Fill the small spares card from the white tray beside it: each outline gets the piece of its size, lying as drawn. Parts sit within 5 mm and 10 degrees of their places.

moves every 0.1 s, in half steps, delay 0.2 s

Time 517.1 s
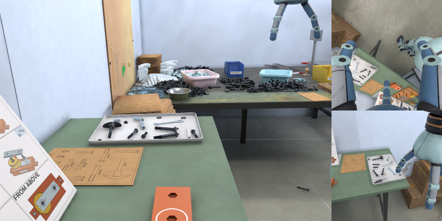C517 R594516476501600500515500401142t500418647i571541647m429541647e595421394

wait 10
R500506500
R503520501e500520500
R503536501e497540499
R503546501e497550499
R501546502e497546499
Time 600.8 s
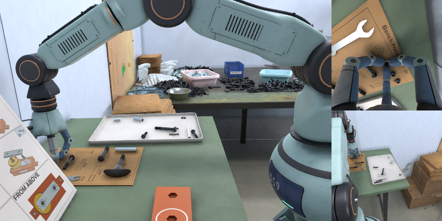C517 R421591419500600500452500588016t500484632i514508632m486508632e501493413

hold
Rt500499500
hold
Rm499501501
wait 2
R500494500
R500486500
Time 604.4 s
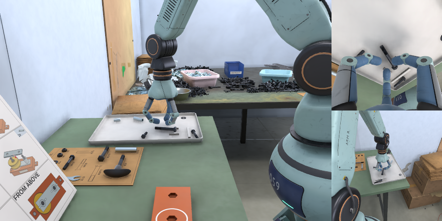C517 R495583469500600500599500513026t500479632i518510632m482510633e536453432

R500524500
R500516500
R500510500
hold
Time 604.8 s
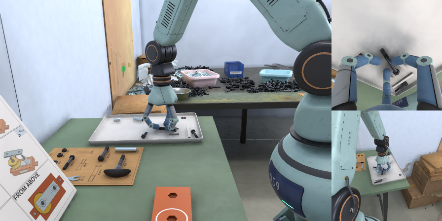C517 R494589469500600500599500513026t500479632i518510632m482510633e533456433

R500502500
hold
hold
hold
Rt500505501i496498501m505497500
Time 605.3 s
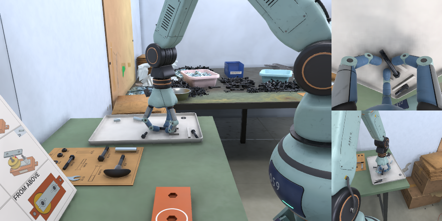C517 R494590469500600500599500513026t500479632i518510632m482510633e533457434

hold
Rt500505500i496498500
Rt500504500i495497500m505497500
Rt500504500i495497500m505497500
Rt500504500i499500500m505497500
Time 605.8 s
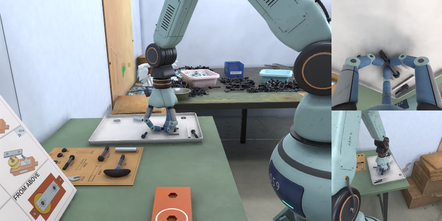C517 R494590469500600500599500513016t500484633i514508633m486508633e533457434

Rt500505500m505497499
Rt500505500m506497499
Rt500505499m506498499
Rt500506499i499499499m505498499
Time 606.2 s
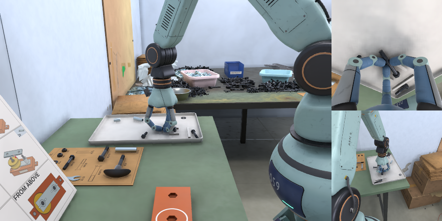C517 R494590469500600500599500513009t500489633i514508634m491504633e533457434

Rt500501498i497498498m502500498
Rt500502497i494496496m504498496
Rt500503497i493496496m505498496
hold
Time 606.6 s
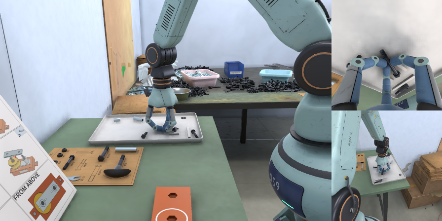C517 R494590469500600500599500513007t500492633i515509634m493503633e533457434

Rt500502499i495497498m504499498
Ri495497497
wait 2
R500494500
R500486500
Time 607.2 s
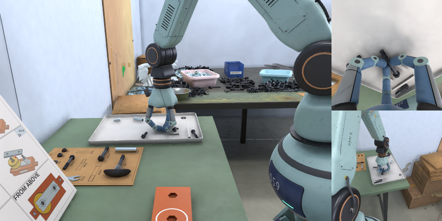C517 R494590469500600500599500513006t500491633i514508633m493503633e533457434

R500476500
R499470498
R494470490499492498500
R486472476499480498500
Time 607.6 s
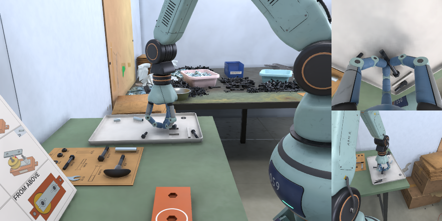C517 R494586469500600500599500513006t500491633i514508633m493503633e534455433

R469476451500460500500
R454484427500440500500
R445490412500426500500
R440496407498422501500t500503498m505498497
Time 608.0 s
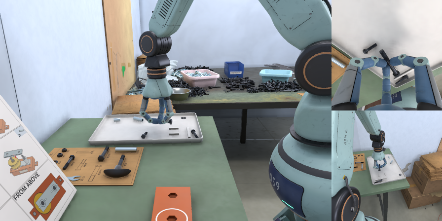C517 R489581461500600500594500535006t500491633i514508633m493503633e536452428

R439500406498420501500i494497497
R438502404498418501500i494496496m505498496
R440502403498418501500
R441504405498420501500
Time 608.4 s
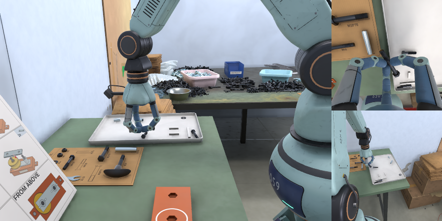C517 R476580441500600501558499582006t500491633i514508633m493503633e533453420

R439508406498422501500
R440510407498422501500
R444512410498424501500
R449512418498432501500
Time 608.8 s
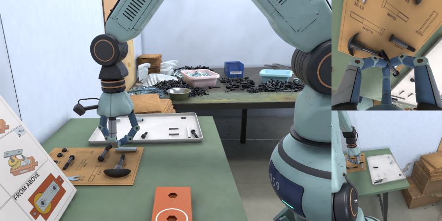C517 R463581419500600501500499600006t500491633i514508633m493503633e526457412

R464514443498452501500
R478518467498472501500
R490522487498488501500i495497497m505499497
R498524497m504499497
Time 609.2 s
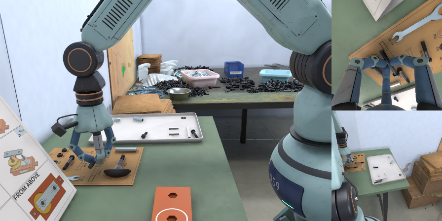C517 R454583405500600501459500591006t500491633i514508633m493503633e520463405

R500522500
R500516500i496498497
R501512502
R501508502
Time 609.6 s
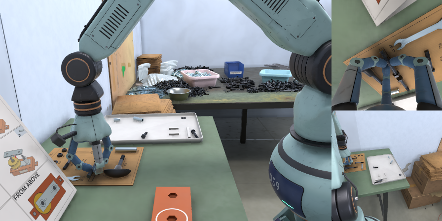C517 R452589403500600500455500589006t500491633i514508633m493503633e517466404

hold
hold
hold
hold
hold
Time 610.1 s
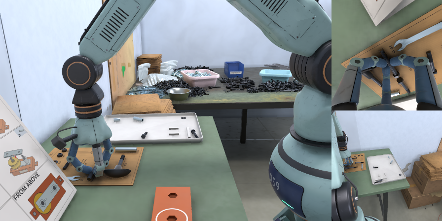C517 R453590403500600500455500589006t500491633i514508633m493503633e516467404

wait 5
Rt500502499i497498499m503499499
Rt500501500i499499500m501500500
Rt500499500i501501500m499501500
Rt500497500i503502500m497502500
Rt500494499i504503499m495503499
Rt500488500i509505499m488508500
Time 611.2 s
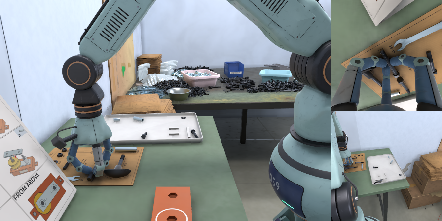C517 R452590403500600500455500589007t500491633i515509634m493503633e516467404

Rt500490500i505503499m491506500
Rt500494500i500499500
Ri497498500
hold
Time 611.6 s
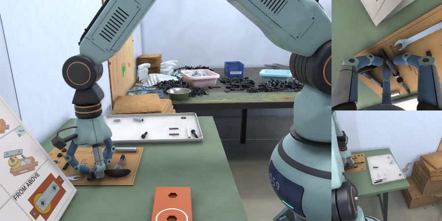C517 R453590403500600500455500589026t500480633i522513632m484509632e516467404

Ri498499500
hold
hold
R500494500
R500486500
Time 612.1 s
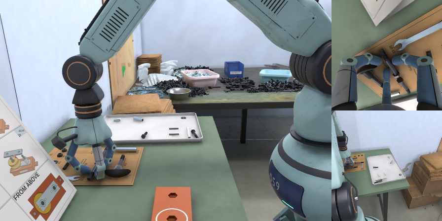C517 R453590403500600500455500589027t500479632i518511633m482510633e516467404

R502476499
R503468501
R510454508
R519442521502502499500
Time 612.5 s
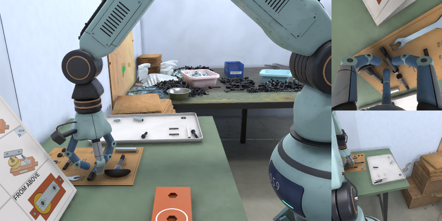C517 R453586403500600500455500589026t500479632i518511633m482510633e518466404

R541446541503506501500
R562462561504510502500
R574478574505512501500
R580490580504514500500
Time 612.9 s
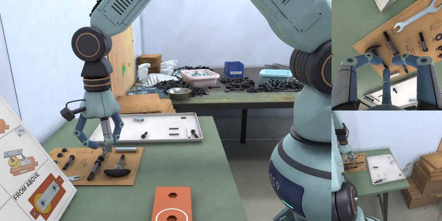C517 R459575410499600501457499590026t500479632i518511633m482510633e526458406

R580496580504514500500
R581500582505512501500
R581504582507512500500
R581506582507512500500
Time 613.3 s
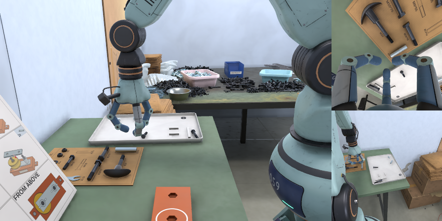C517 R475573425498600504466496594026t500479632i518511633m482510633e537449411

R581506582507512500500
R581508582506514499500
R581510582506514499500
R578510581507512500500
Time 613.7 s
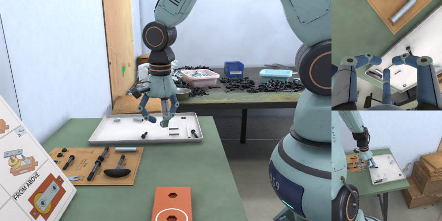C517 R495574446497600508476491597026t500479632i518511633m482510633e546444415

R576508578507512500500
R567508570506510499500
R547506551504508500500
R527506530
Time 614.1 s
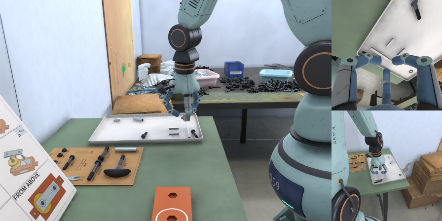C517 R512576463497599512485488598026t500479632i518511633m482510633e550443420

R513502513502502499500
hold
R501500502
hold
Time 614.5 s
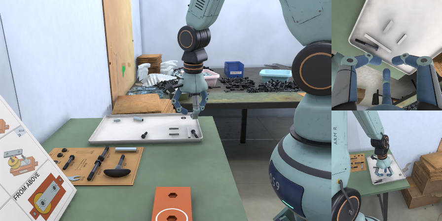C517 R517577469498599513488486598026t500479632i518511633m482510633e551443422

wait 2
Rt500489501i511506501m490506501
R498502501t500485508i518510513m483510513
R500504500t500478514m483510512
R500504500i513507510m487508510
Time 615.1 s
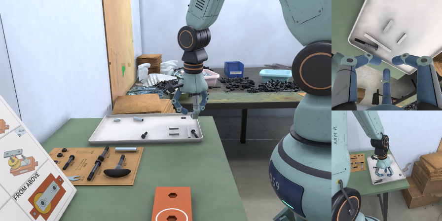C517 R518577469498599514488486598030t500477633i520512633m480511633e551443422

R500504500i506504504
R500506500m497502502
R500508500
R500512500
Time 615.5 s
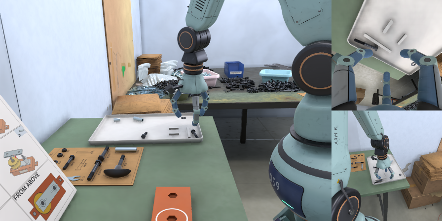C517 R517578469498599514488486598072t500455647i538522646m462522646e551443423

R500518500
R500520500
R500516500
R500510500
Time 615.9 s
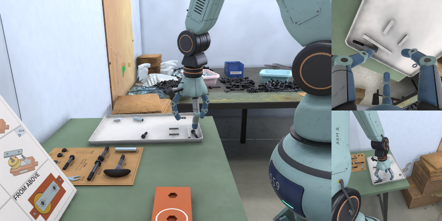C517 R517580469498599514488486598075t500455647i540523647m461523647e549444425

hold
hold
hold
hold
hold
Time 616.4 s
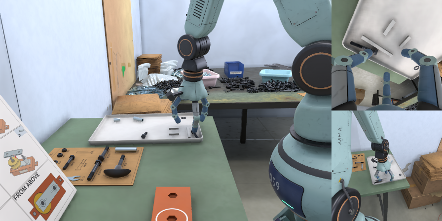C517 R517583469498599514488486598075t500455647i540523647m461523647e547445426

R499502503
R500502507
R497502511
R496502514
R497502518502500499500
R499502522
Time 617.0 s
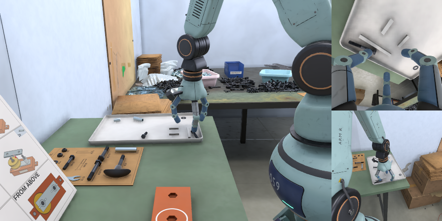C517 R517583471498599513488487598075t500454647i540523647m461523647e547446427

R498502524
R498502529
R499502531
R499500533
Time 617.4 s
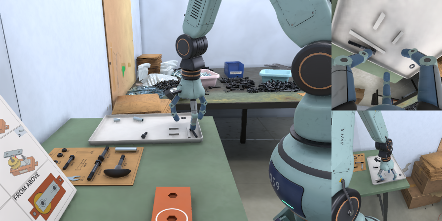C517 R517583475499599513488486598075t500455647i540523647m461523647e546447429

R497500534
R495502535
R494502534
R495500535
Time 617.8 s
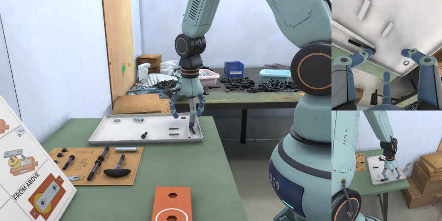C517 R516583482499599514488486598075t500455647i540523647m461523647e545448433

R494502534
R495502531
R494502529
R494502525
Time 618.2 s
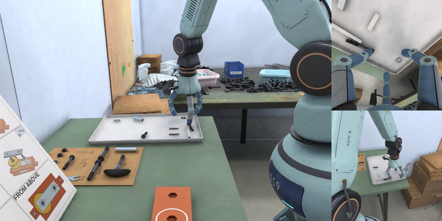C517 R515583490499599513488487598075t500454647i540523647m461523647e544450437

R495502519
R496502514
hold
R499500503
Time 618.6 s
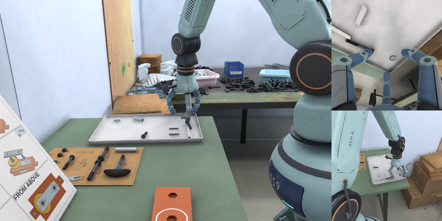C517 R514583495499599513488487598075t500454647i540523647m461523647e543452440

R500494500
R501486497
R501476497
R499472498
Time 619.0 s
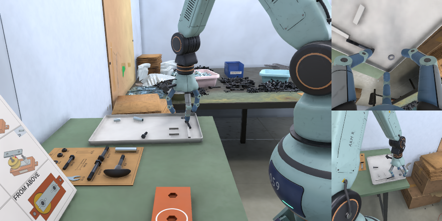C517 R514582495499599514488486598075t500455647i540523647m461523647e543452440

R500482500
hold
R500500500
hold
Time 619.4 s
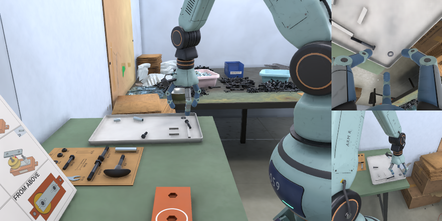C517 R514577495499599514488486598075t500455647i540523647m461523647e545450437

hold
R501500497500502500500t500508494i490494488m510494488
R500502493499506498500t500512489
R499506487500514496500t500512487i490494488m510494488
R500508481499520494500t500510491i491494494m509495494
R500508477498524492500i490494497m509495497
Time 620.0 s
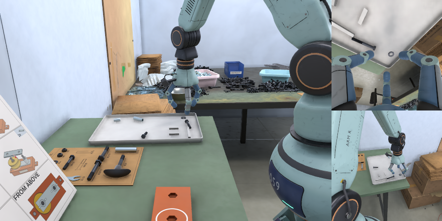C517 R514578494499599514490486599057t500462641i531518638m469518638e545450437

R499508475498526489500t500504499i491495499m509495499
R501508474498526489500t500503500i495497500m505497500
R501508474497526490500t500505500i496498500m504498500
R499508475495528491500t500507500m503498500
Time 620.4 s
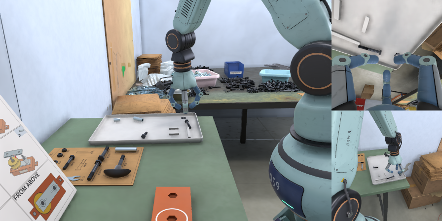C517 R514579489508599512507487599035t500472633i521512633m479512632e543451436

R499508475495526491500m502499500
R500508477496524493500t500504500
R501508478496522493500t500500499i497498499m502499499
R501506486497516495500t500502498i495497497m505497497
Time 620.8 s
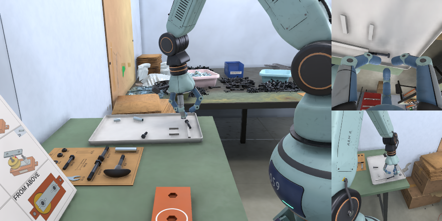C517 R514581484515598508523489597025t500478633i517510633m483510633e540452436

R500504493498510497500t500501499i499499499m502499499
Rt500501501i502501501m499501501
R499500498
hold
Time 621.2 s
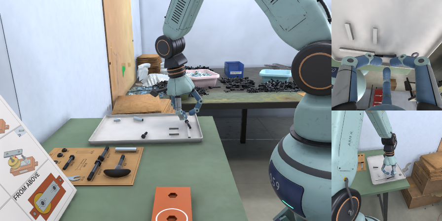C517 R515582480521598503537489592018t500481631i514508631m486508631e538454436

hold
hold
R499512498500498500500
R497526499500496500500
R497530499
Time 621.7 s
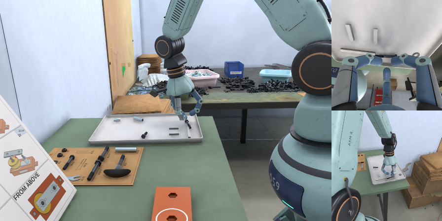C517 R515582480521598503537489592022t500481633i517509633m484510633e538454436

R497524499501498502500
R499518498
R500512500
R500506500
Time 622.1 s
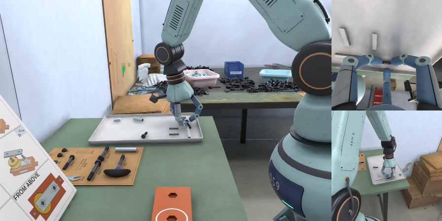C517 R514588480521598503535489593022t500481633i517509633m484510633e535456438

R500502500
hold
hold
hold
Rt500505500i496498500m504497500
